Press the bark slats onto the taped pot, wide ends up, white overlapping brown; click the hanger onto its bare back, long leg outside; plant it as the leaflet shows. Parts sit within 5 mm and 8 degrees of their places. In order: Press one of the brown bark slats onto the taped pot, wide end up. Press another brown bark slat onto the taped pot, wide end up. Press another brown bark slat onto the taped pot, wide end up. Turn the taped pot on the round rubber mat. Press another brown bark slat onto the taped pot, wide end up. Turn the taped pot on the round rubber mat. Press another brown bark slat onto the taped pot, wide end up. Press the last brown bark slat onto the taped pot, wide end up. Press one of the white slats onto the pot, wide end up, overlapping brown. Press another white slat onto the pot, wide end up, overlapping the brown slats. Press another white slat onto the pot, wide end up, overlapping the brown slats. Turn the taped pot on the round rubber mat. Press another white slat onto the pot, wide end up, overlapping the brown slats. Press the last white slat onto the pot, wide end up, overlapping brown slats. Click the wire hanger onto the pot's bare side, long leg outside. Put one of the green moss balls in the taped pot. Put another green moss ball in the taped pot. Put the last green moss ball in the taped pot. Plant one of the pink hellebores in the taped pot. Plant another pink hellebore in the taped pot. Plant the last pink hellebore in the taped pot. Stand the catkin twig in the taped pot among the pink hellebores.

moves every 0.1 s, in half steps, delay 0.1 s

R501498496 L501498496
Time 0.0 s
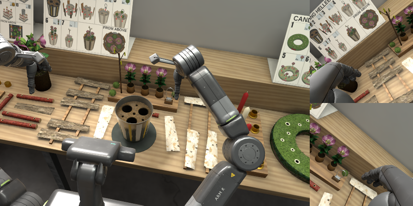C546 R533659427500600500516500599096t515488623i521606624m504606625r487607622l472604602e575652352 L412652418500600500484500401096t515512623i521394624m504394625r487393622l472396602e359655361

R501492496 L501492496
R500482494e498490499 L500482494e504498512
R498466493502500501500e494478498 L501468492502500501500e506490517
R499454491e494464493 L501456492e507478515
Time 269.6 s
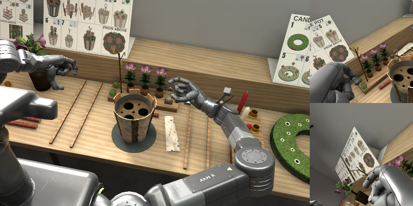C546 R527661424401489492492500600038t515510614i515583615m506543574r490540566l479540559e574642332 L436654419539592498457517412038t515490615i515416616m506456574r490460566l479461560e353670390

B503459500
B504451500
B505446500
B505444500
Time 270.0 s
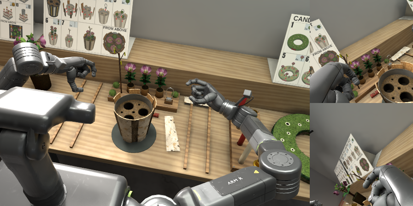C546 R546662423401489492492500600038t515510614i515583615m506543574r490540566l479540559e590642331 L456654418539592498456517412038t515490615i515416616m506456574r490460566l479461560e370670389

B505445500
B504451500
B504458500
B503469500
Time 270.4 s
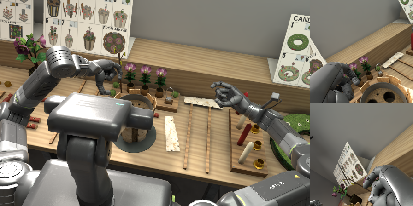C546 R568662421401488492492500600038t515510614i515583615m506543574r490540566l479540559e613642329 L478654416538592498456516411038t515490615i515416616m506456574r490460566l479461560e392670387

B502481500
hold
hold
hold
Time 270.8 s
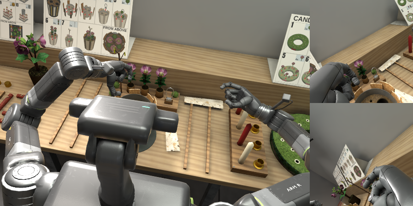C546 R575662421401489492492500600038t515510614i515583615m506543574r490540566l479540559e622642328 L485654416539592498456516411038t515490615i515416616m506456574r490460566l479461560e400671386

hold
hold
hold
hold
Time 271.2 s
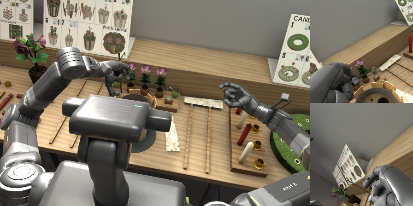C546 R574662421401489492492500600038t515510614i515583615m506543574r490540566l479540559e621642328 L484654416539592498456516411038t515490615i515416616m506456574r490460566l479461560e401670386

hold
hold
hold
Lt501503503i500496504
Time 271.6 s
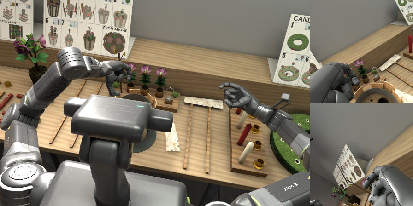C546 R574662421401489492492500600038t515510614i515583615m506543574r490540566l479540559e622642328 L484654416539592498456517411038t515490615i515416616m506456574r490460566l479461560e401670386

Lt503510507i500488508
Lt500517509i500484508
Lt498518506i501484504
Lt499511502
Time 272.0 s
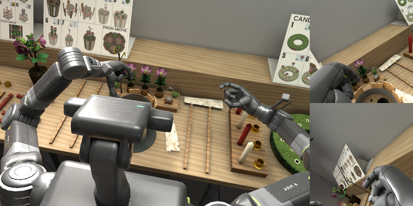C546 R574662421401489492492500600038t515510614i515583615m506543574r490540566l479540559e622642328 L484654416539592498456517411060t517503623i514401624m506456574r490460566l479461560e401670386

Lt499506499
Li500499500
hold
hold
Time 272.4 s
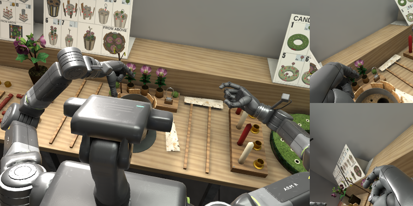C546 R574662421401489492492500600038t515510614i515583615m506543574r490540566l479540559e622642328 L484654415539592498456517411072t515512623i515394624m506456574r490460566l479461560e401670386

R498500506503506497500t500497504i500504506 L504508501502504505500t500497501i500504501
R498504516505514491500t500493509i500507510 L513520505505510510500t500491502i500509502
R499508532510524485500t497487509i500513509 L524536511506520517500t500489501i500511501
R497512546514534480500t499484506i500515504 L530548516510528525500t500488500i500513500
R498516557516542474500t501485501i500513500 L533556519512536530500t500490500i500512500
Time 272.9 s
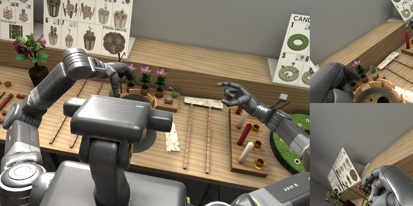C546 R574663425400494500500496600050t515503623i515592624m506543574r490540566l479540559e622643328 L487658417532595498450516415060t515505625i515403626m506456574r490460566l479461560e403671387

R497518563517546468500t502491499i500508498 L532556517511538532500t500489500i500512500
R499520564512546462500t501495499 L525550512508538529500t500487500i500513500
R499522564509546459500 L519542505507536526500t500489500i500510500
R502526561506542457500 L510530502506528519500t500491500i500505500
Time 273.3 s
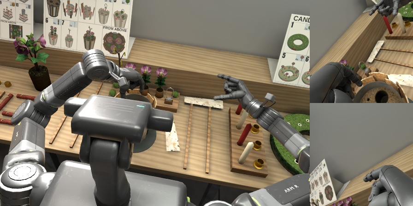C546 R575668438405513529527482595070t515489623i515605624m506543574r490540566l479540559e622645328 L493669421511599499427507432039t515491625i515419625m506456574r490460566l479461560e409671390

R504530557501538453500 L504518500501518513500t500498500i500502500
R505534553496532449500 L501508498500508506500t500498500
R506536547490528447500 Lt500501500i500502500
R508540541486520446500 Lt500499500i500503500m500500499r500500499l500500499
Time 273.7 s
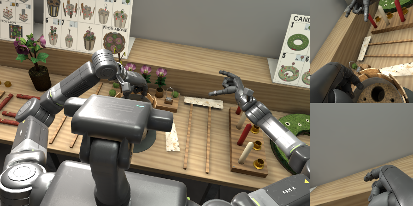C546 R577676451425540552543470585072t515487623i515606623m506543574r490540566l479540559e620651331 L494674421500600500417500444029t515484625i515424625m506456574r490460566l479461560e412670391

R507546537482514446500 Lt500499500i500501500m501500500r500499500l500501500
R504550534478508447500e473462554 Lt500497500i500502500m500500499r500500499l500500499
R500558528471502446500e465450557 Lt500498500i499499500m500500501r500500501l500500501
R495562524466498449500e455446568
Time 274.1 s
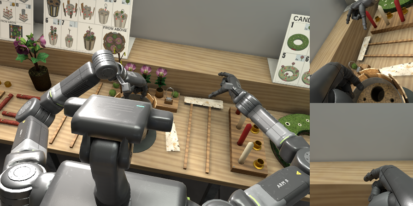C546 R579687459451570552539464585072t515487623i515606623m506543574r490540566l479540559e616650340 L494674421500600500418500443027t515483625i516426625m507456574r490460566l479461559e412670391

R492564521463494452500
R489574517460492455500 Li500499500
R487566517460488459500
R482566513460486464500
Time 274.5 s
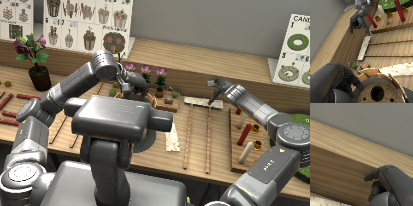C546 R580702463477593530525476594072t515487623i515606623m506543574r490540566l479540559e605640354 L494674421500600500418500443026t515482625i515425625m506456574r490460566l479461560e412670391

R481560512463486469500
R483546506471490476500
R488528504480492484500
R494512500
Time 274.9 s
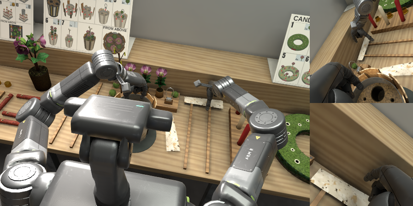C546 R577715465497600504513496599072t515487623i515606623m506543574r490540566l479540559e591642366 L494674421500600500418500443026t515482625i515425625m506456574r490460566l479461560e412670391

hold
hold
R501498498
hold
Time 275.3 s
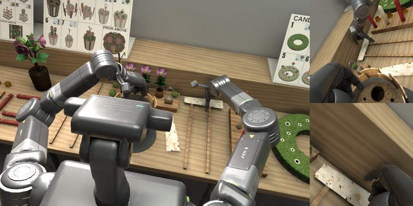C546 R577716465500600500511500599072t515487623i515606623m506543574r490540566l479540559e589643367 L494674421500600500418500443026t515482625i515425625m506456574r490460566l479461560e412670391

L498498499
hold
L500498500
hold
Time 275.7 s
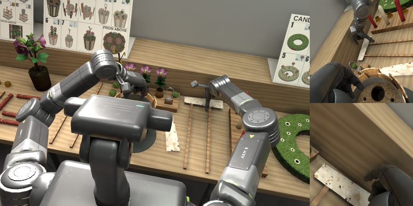C546 R577717465500600500512500599072t515487623i515606623m506543574r490540566l479540559e589643367 L494674421500600500418500443026t515482625i515425625m506456574r490460566l479461560e412670391

hold
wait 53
L499506497
L500516496
L501532496502500501500
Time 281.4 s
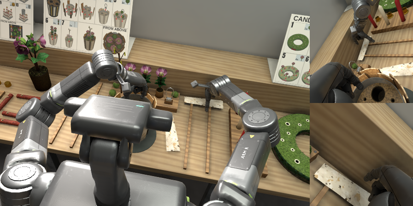C546 R577717465500600500512500599072t515487623i515606623m506543574r490540566l479540559e589643367 L494675421500600500418500443026t515482625i515425625m506456574r490460566l479461560e412670391

L501546498
L501558498
L499564497
L499564497
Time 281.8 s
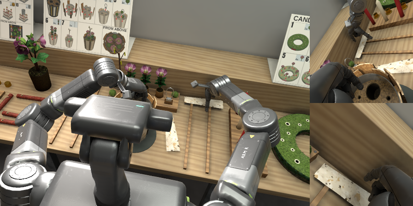C546 R577717465500600500512500599072t515487623i515606623m506543574r490540566l479540559e589643367 L495683421500600500418500443026t515482625i515425625m506456574r490460566l479461560e410675389

L498558499
L498544499
L499532497
L499520497
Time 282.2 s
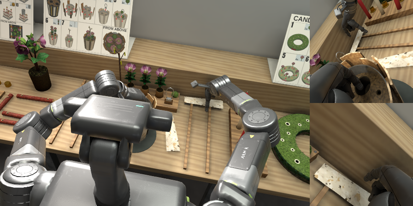C546 R577717465500600500512500599072t515487623i515606623m506543574r490540566l479540559e589643367 L495695421500600500418500443026t515482625i515425625m506456574r490460566l479461560e408681385

L501510498
L499504497
hold
L499498497
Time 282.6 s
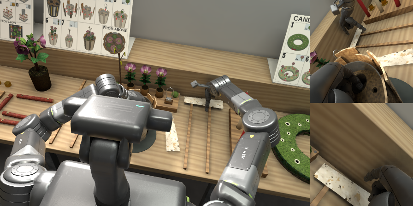C546 R577717465500600500512500599072t515487623i515606623m506543574r490540566l479540559e589643367 L495699421500600501418500443026t515482625i515425625m506456574r490460566l479461560e407683384

Lt500497500i500503500
Lt500491500i500508500
Lt500488500i500512500
Lt500491500i500509500
Lt500491498i501509498m500500499r500500499l500500499
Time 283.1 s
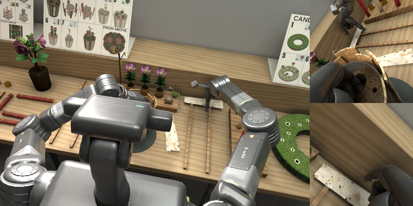C546 R577717465500600500512500599072t515487623i515606623m506543574r490540566l479540559e589643367 L495699421500600501418500443016t515475625i515431626m506456574r490460566l479461560e407683384

Lt501479493i503520493m500500497r500500497l500500497
Lt503468486i505531486l501500497
Lt504467486i506532486m500500497r500500497
Lt503466486i506533485m500500497r500500497l501499497
Lt502467486m500500497r500500497
